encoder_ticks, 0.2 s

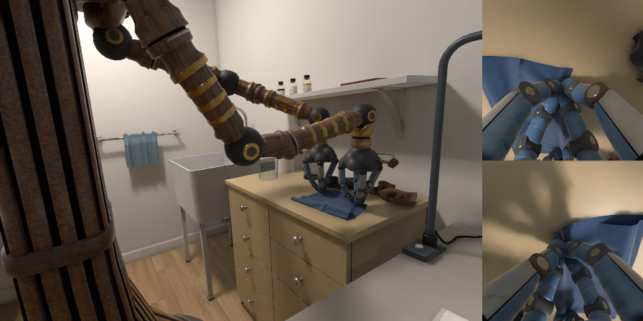R joints -11 29 22 77 -9 -104 -145, 737 -277 185, 0 4 -100, -69 72 2, 5, tips 0 -9 183, 8 3 180, 1 16 180, -10 1 184. L joints 0 73 -107 54 86 -64 -79, 739 -110 185, -1 -3 -100, 72 69 -3, 7, tips 0 11 182, 8 -1 179, 2 -16 180, -7 -2 182. Torso joints 463. Base. Camera 0 -781 494, 48 86 -18, 86 -50 -7
1926,2373,2301,2925,1950,870,399,5,0,-9,183,8,3,180,1,16,180,-10,1,184,2044,2873,827,2665,3031,1315,1154,7,0,11,182,8,-1,179,2,-16,180,-7,-2,182,463,0,0,2048

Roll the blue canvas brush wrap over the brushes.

1926,2372,2302,2926,1950,870,399,0,0,7,176,-4,0,172,0,2,173,11,0,175,2044,2872,828,2664,3031,1316,1152,0,0,-3,174,-4,0,172,0,-2,173,9,0,174,463,0,0,2048
